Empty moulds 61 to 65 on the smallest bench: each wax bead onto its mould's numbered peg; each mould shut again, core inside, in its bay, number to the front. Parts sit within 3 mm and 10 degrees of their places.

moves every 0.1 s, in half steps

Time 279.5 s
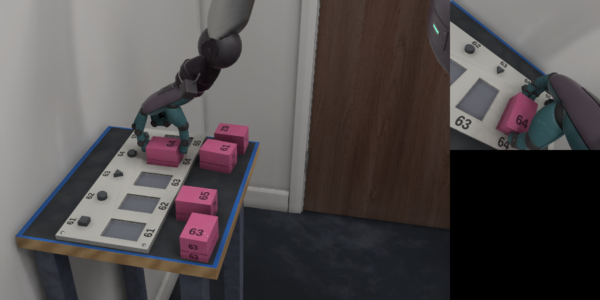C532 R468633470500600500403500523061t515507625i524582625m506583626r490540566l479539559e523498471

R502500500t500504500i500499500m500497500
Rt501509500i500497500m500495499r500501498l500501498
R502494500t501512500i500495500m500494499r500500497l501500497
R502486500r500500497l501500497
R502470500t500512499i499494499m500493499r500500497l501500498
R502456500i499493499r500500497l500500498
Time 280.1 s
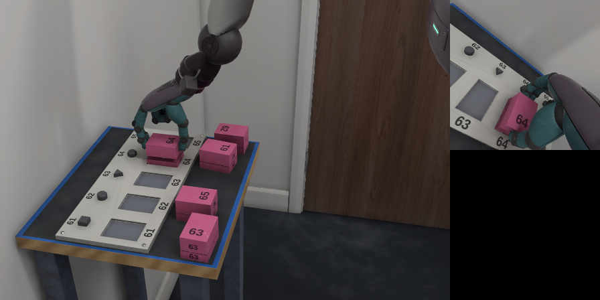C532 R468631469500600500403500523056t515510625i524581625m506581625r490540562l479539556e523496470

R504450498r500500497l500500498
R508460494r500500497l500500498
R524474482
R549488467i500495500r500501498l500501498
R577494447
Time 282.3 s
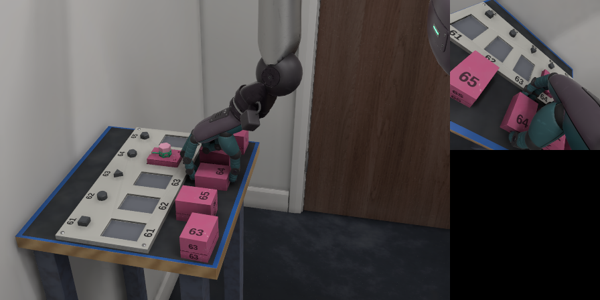C532 R493638453500600500403500523058t515509624i524582626m507582626r490543556l478542550e521501468

R504488500t500495500i500505500m500504500
R502476500t500494500i500507500m500507500r500498504l500498504
R500456502t500498500i500505500m500505500l500499503
R498442502i500502500r500498507l501498505
R486446510500506500500r500500504l501499502
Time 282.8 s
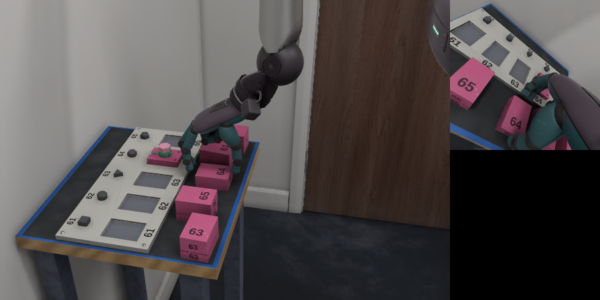C532 R493632453500600500403500523070t515504625i524589626m507589626r490541560l478540554e522495468

R470460521500514500500t500506500i500495500m500494500r500499506l501499506
R443478539500526502500t500512500i500489500m500488500
R421490555502534502500t500511500i500489500m500488500l500500503
R407496564502540504500t500510500i500488500m500488500
R407498564502542504500t500510500i500495500m500494500
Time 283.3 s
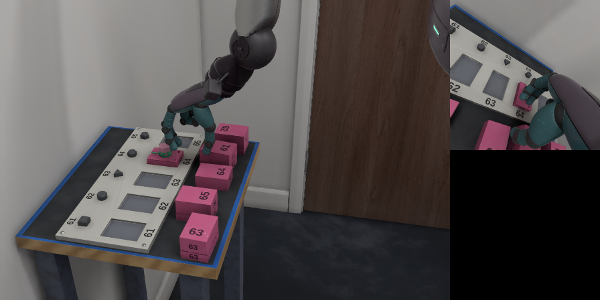C532 R480627461499600501409499540045t515516625i524576626m507575626r490540566l479539560e521490462

R425498551502534504500i500494500m500494500
R447496535502524502500t500503500i500496500e483510472
R472496519i500498499m500498499e490506484
R490496510500506502500t501506499i499496499m500496499r500501499l500500499
Rt500502500i500499500m500499500r500501500l501500500
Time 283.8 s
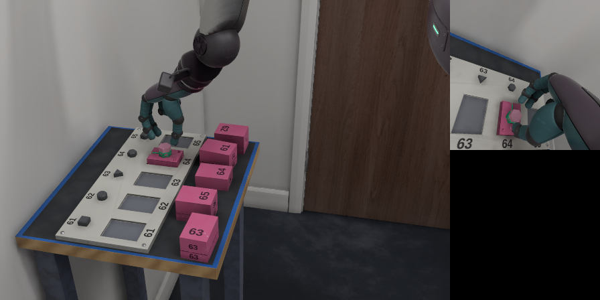C532 R469627469498600502417497555031t515524624i524570625m507569625r490540566l478539559e518491457

hold
Rm500502500
Rt500499500m500501500
R502506500
R504516500
R504528500r500499500
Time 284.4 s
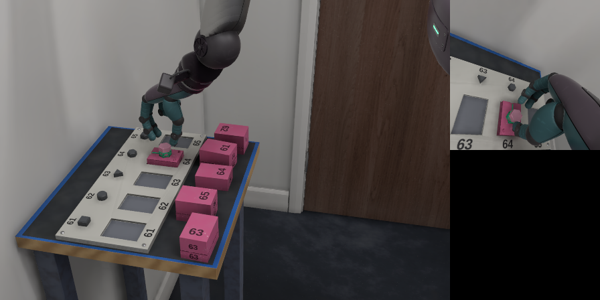C532 R469628469497600502417497556030t515524624i524569625m507569625r490541566l479539560e517492457

R504536500
R502534500
R502526500
R500514502t500505500i500495500m500495500
R500506502
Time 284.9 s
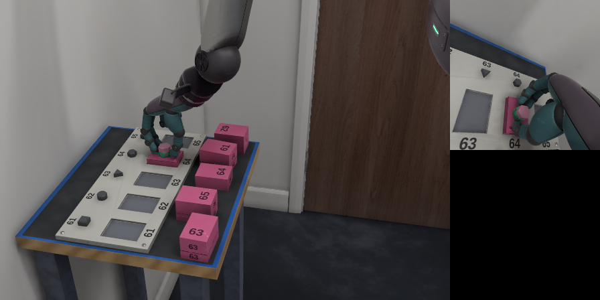C532 R469634469497600501417497556029t515525624i524568625m507568625r490540566l479539560e516498458

R500504502t500505500i500495500m500495500
Rt500506500i500495500m500495500
Rt500507500i500495500m500495500
R500504502502500500500t500508499i500494500m500500499
Rt500510499i499500500m500501500
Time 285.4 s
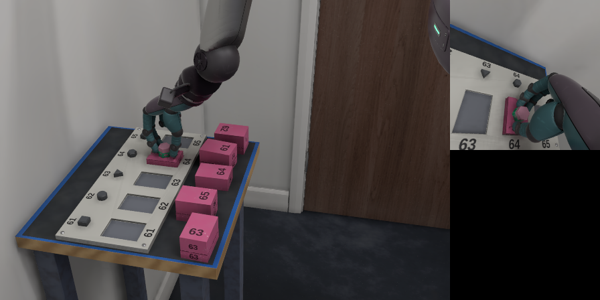C532 R469634469497600501417497556022t515525626i524561626m507562626r490540566l479539560e516498458

Rt500512499m500501500
Rt501506499i499496499m500498500
Rt502509497i499492498m499495498r500501498l500500498
Rt503510497i499491498m499494498r500500497
Ri499493498m500496498r500500497l500500497
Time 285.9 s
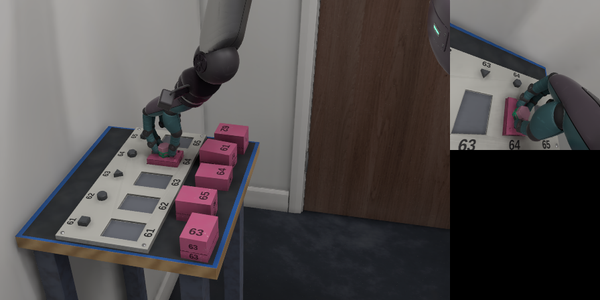C532 R468634469497600502417497556017t514529625i524561626m506562625r490540565l479539558e516498458

Rt502512497r500500497
R504496500m500498499r500500497l501500498
R504488500r500500497l501501498
R502474500
R502464500t502508498i499494498m500499500r500500497l500500498
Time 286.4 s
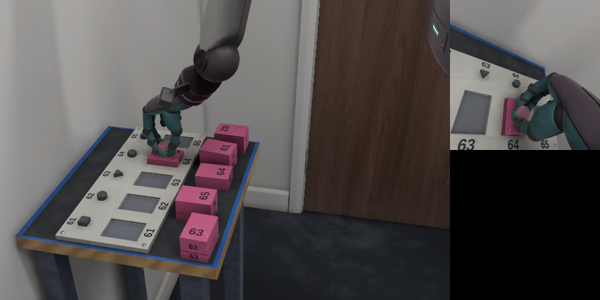C532 R468633469497600502417497556016t514530625i524561626m506561625r490540560l479540555e516497458

R502468500r500501498l500500498
R498478500l500501499
R484490504m500498499r499502499
R464494509
R436498515
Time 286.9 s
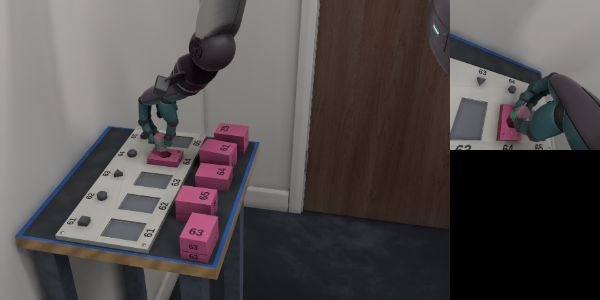C532 R466629470497600502417497556017t514530625i524561626m506561625r490542558l479541553e516493456

R420502519
R424506517
R444510511
R468508505t502510497i498493498
Rt502509498l500500499
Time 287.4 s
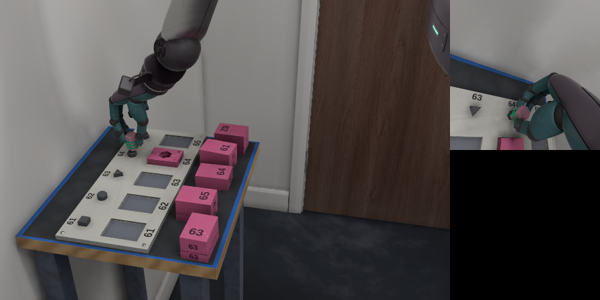C532 R452630473498600502417497556016t514530625i524561626m506561625r490542558l479541553e512499449

R498500502t502508498i499493498
hold
Rl500500501
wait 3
R502498502
hold
hold
